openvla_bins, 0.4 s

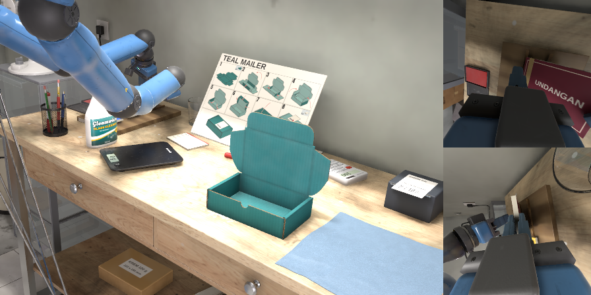R -205 -209 1799, -23 7 97, 38 92 2, 10. L -301 -230 1898, -13 67 73, 73 56 -39, 0. Base. Camera 597, 5 -93 -37

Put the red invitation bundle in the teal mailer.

128 126 127 127 128 128 0 128 128 128 128 128 128 1 128 128 128
